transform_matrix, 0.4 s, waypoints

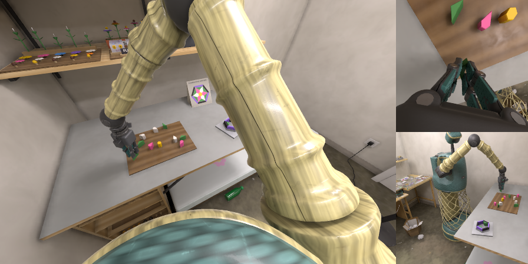R 604 244 101, 1 1 -100, -43 -90 -1, 12. Base. Head -10 44. Camera 130 -15 653, 71 -13 -70, -18 -98 0
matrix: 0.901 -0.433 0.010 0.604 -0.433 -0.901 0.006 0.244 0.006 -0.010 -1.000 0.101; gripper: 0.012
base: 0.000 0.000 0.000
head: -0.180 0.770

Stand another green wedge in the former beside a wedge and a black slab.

matrix: 0.997 -0.082 0.002 0.657 -0.082 -0.997 0.011 0.094 0.001 -0.011 -1.000 0.105; gripper: 0.009
